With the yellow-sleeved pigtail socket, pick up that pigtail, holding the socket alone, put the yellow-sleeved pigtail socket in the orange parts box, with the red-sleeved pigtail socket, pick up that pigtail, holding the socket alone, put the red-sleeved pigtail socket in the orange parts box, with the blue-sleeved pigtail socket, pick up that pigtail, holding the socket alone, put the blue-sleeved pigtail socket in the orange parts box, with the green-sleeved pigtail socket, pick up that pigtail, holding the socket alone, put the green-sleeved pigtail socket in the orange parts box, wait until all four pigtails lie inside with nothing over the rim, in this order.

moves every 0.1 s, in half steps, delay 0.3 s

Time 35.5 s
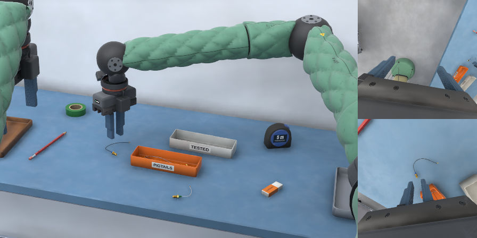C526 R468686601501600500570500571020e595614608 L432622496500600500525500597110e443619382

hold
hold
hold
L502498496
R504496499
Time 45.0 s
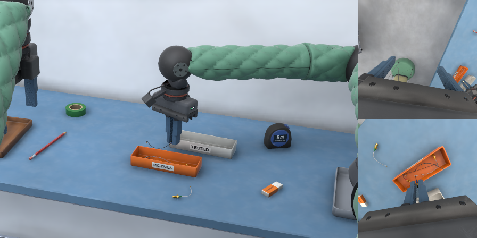C526 R507684588500600500421500562008e632632607 L432622496500600500525500597110e443619382

R502538499
R500528497
R502514496500500500506
R502504499
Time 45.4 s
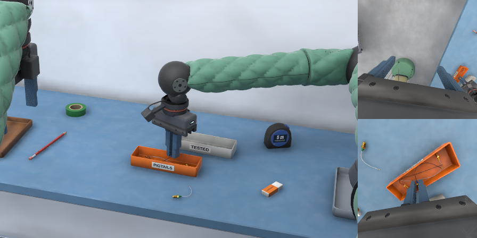C526 R507694588500600500422500563008e632633607 L432622496500600500525500597110e443619382

hold
hold
R502496496
hold
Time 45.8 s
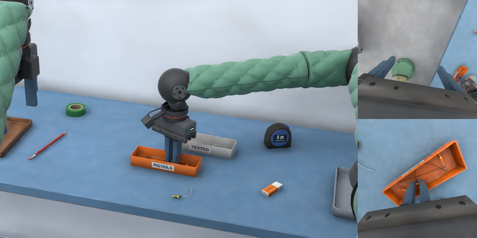C526 R507698588500600500422500563014e632633607 L432622496500600500525500597110e443619382

hold
hold
hold
hold
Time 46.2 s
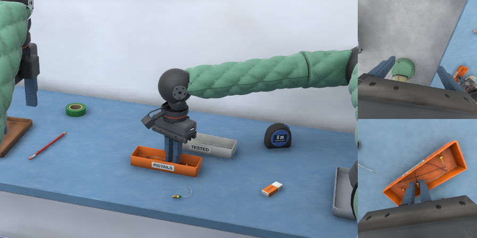C526 R507698588500600500422500563014e632633607 L432622496500600500525500597110e443619382

hold
hold
R502472499
R501450494500502500506
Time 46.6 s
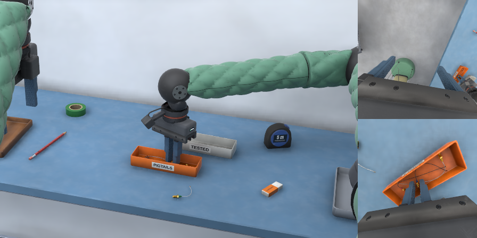C526 R507698588500600500422500563014e632633607 L432622496500600500525500597110e443619382

R501438482500514500500
R502440466500528500500
R502452446500534500500
R503470430500536500500
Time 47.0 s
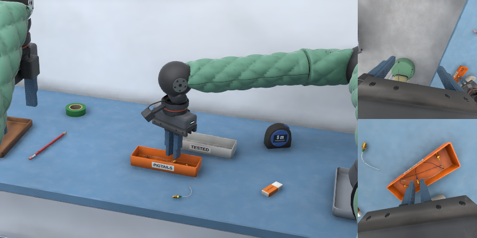C526 R507691588500600500424500565014e633633607 L432622496500600500525500597110e443619382

R503484420500538500500
R503492420500538500500
R504498422500536500500
R504502422500536500500
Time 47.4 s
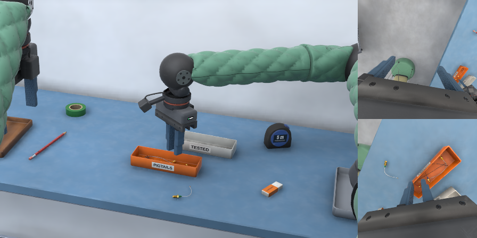C526 R508683576500600500443500582020e631631607 L432622496500600500525500597110e443619382

R504506425500536500500
R503508433500536500500
R501512452498536501500e471486501
R503514470497536500500
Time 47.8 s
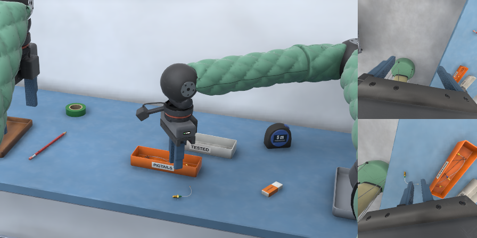C526 R509684559500600501467499595020e626629608 L432622496500600500525500597110e443619382

R503506488500522500500
hold
hold
hold
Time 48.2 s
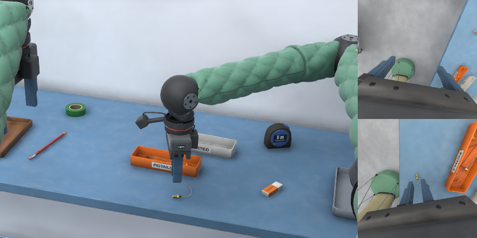C526 R509687550500600500493500600020e621627609 L432622496500600500525500597110e443619382

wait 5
R502520496500498500500
R502542496500496500500
R503548498
R502540499
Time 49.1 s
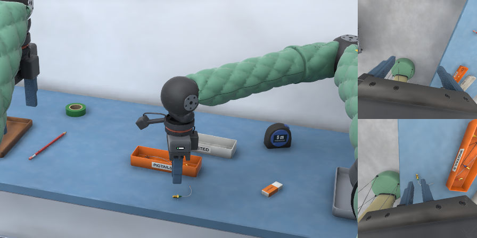C526 R509687550500600500494500600020e621627609 L432622496500600500525500597110e443619382

R503528498
R502516496
R500506497
hold
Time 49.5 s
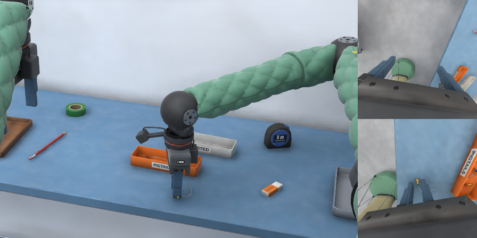C526 R509697550500600500492500600020e620628609 L432622496500600500525500597110e443619382

hold
R502496499500498500487
hold
R502496499500500500500
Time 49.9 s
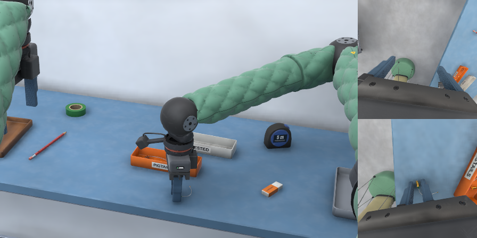C526 R509700550500600500492500600020e620629609 L432622496500600500525500597110e443619382

hold
R502496496500500500497
hold
hold
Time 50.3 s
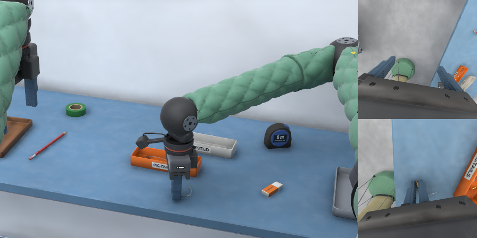C526 R509700550500600500491500600008e620629609 L432622496500600500525500597110e443619382

hold
R500476500500506500500
R500456503500514500500
R498446514500524500500
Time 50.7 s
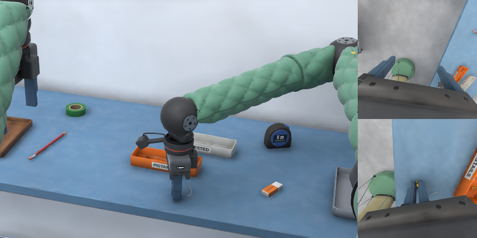C526 R509700550500600500491500600008e620629609 L432622496500600500525500597110e443619382

R495448526500532500500
R493458540500534500500
R489468548500536500500
R486476555500536500500
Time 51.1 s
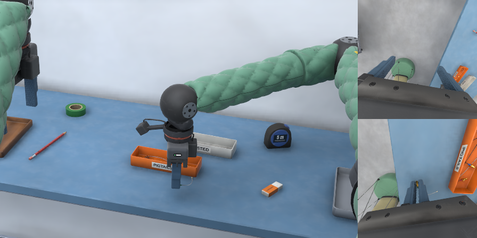C526 R509692552500600500501500600008e621628609 L432622496500600500525500597110e443619382

R486482558502536499500
R486486558502536499500
R486490558501536502500
R487494557501536502500
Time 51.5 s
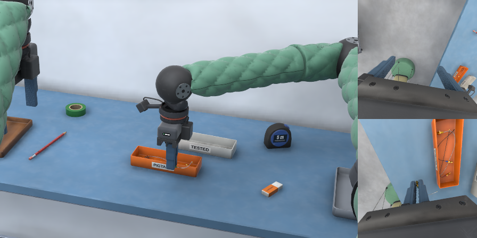C526 R506686562500600499528501596008e624629608 L432622496500600500525500597110e443619382

R487496557501536502500
R487500557500536500500
R488504554500536500500
R490508540502536499500
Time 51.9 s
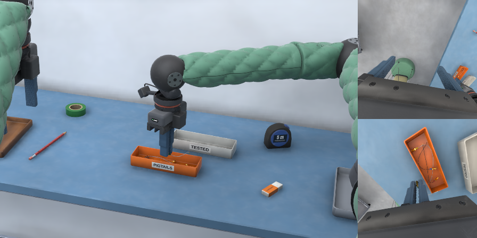C526 R502684577500600500556500583008e625629608 L432622496500600500525500597110e443619382

R495508524503532500500
R497504510501520502500
R501498502
hold
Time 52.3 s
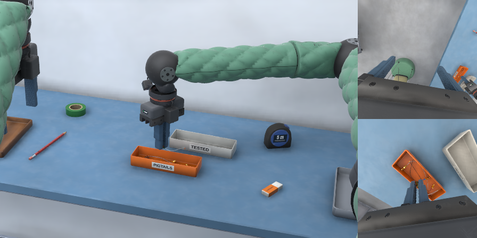C526 R499686587501600500576500565008e624629608 L432622496500600500525500597110e443619382

hold
hold
hold
hold
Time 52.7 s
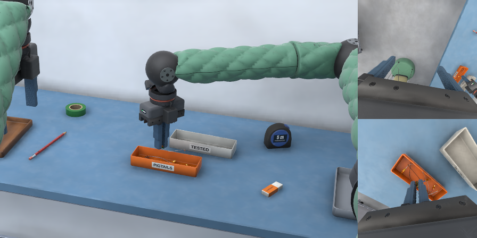C526 R499687588500600500580500560008e625629608 L432622496500600500525500597110e443619382

hold
R500516497
R502538499
R503542498
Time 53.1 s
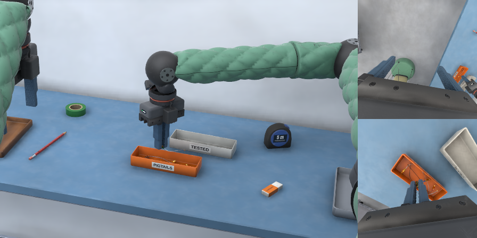C526 R499687588500600500580500561008e625629608 L432622496500600500525500597110e443619382

R502536496
R500524497
R500512497500500500506
R500504497
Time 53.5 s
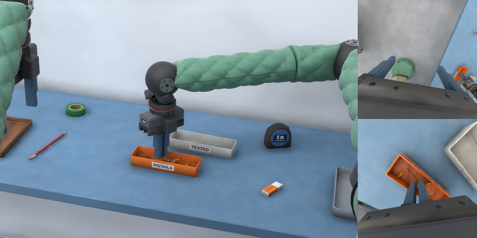C526 R499694588500600500580500561008e624630608 L432622496500600500525500597110e443619382

hold
R502496499
hold
hold
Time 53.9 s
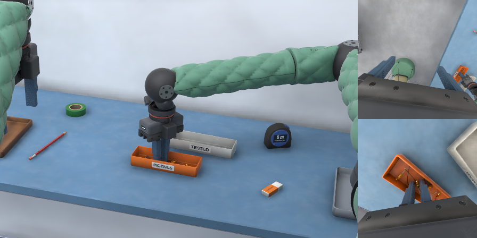C526 R499698588500600500580500561014e624630608 L432622496500600500525500597110e443619382

hold
hold
hold
hold
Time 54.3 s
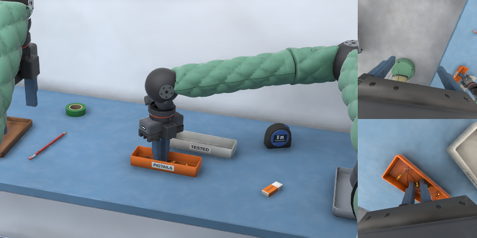C526 R499698588500600500580500561014e624630608 L432622496500600500525500597110e443619382

hold
hold
hold
R502476496
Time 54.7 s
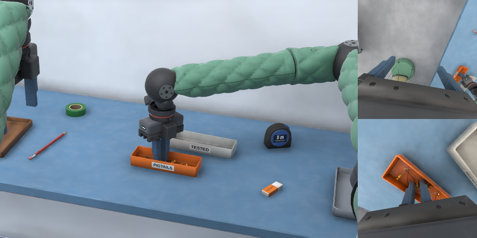C526 R499698588500600500580500561014e624630608 L432622496500600500525500597110e443619382

R502454496
R505430494
R509414488500500500540
R515408479500500500540
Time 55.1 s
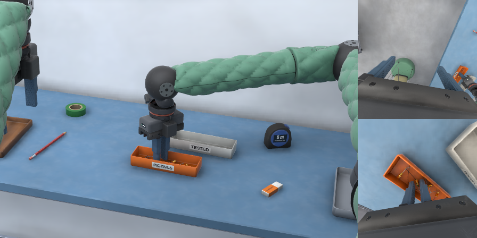C526 R499695588500600499580500561014e624630608 L432622496500600500525500597110e443619382

R520412470502500499540
R526418461500500500530
R529426459500500500500
R529438459
